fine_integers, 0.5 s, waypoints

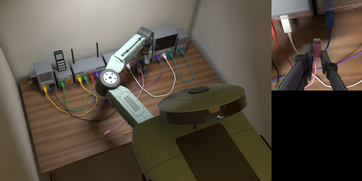R 777 -135 882, 2 0 -100, -15 -99 0, 15. Base. Camera -213 396 2123, 54 -28 -79, -39 -92 6
77724,-13543,88192,31297,-2333,358,1471,0,0,0

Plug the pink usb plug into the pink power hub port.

80685,-11793,85729,31461,-134,504,36,23,0,-1
